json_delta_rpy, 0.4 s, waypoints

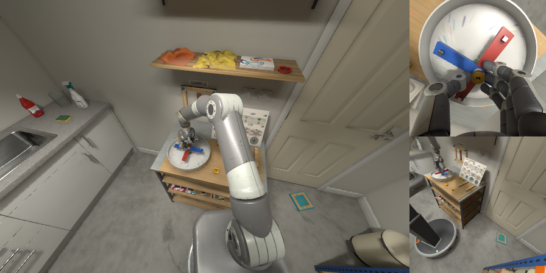R 662 213 964, 0 0 -100, -20 98 0, 27, tips 0 -25 176, 30 19 177, 0 25 178, -30 18 177. Base. Camera 19 149 1759, 67 -6 -74, -9 -100 0

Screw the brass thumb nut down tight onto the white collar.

{"arm": {"position": {"x": 0.3, "y": 2.1, "z": -0.1}, "rotation": {"roll": -0.1, "pitch": 0.1, "yaw": -50.9}, "grip": 0.08, "thumb": {"thumb_x": 0.0, "thumb_y": 8.9, "thumb_z": -3.2}, "index": {"index_x": 0.0, "index_y": -0.8, "index_z": 0.0}, "middle": {"middle_x": 0.0, "middle_y": -8.9, "middle_z": -1.9}, "ring": {"ring_x": 0.0, "ring_y": -0.1, "ring_z": 0.0}}}
